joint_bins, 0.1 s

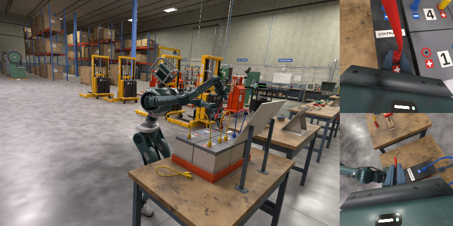R joints 101 13 -64 62 90 -74 -4, 612 36 481, 40 60 -69, 83 -56 0, 6. L joints 77 34 -77 91 67 -53 15, 602 49 228, 51 -47 -72, -69 -72 -2, 19. Torso joints 378. Base. Camera 767 -1572 665, -36 91 -22, 92 39 7

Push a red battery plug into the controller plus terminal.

128 128 128 128 128 128 128 0 129 128 128 128 129 127 128 0 128 128 128 128
